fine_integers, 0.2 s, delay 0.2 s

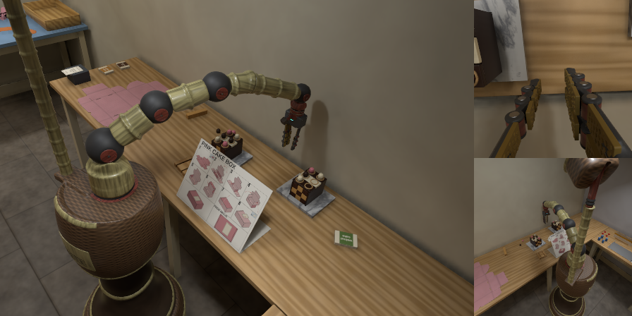R 742 -413 187, -1 1 -100, 24 97 1, 31. Base. Camera -548 -864 1222, 66 38 -65, 54 -84 7
74189,-41287,18699,-3773,-31111,-113,3121,0,0,0

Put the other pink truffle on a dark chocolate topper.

74964,-37662,18221,-3776,-31096,-130,3420,-3,-10,1
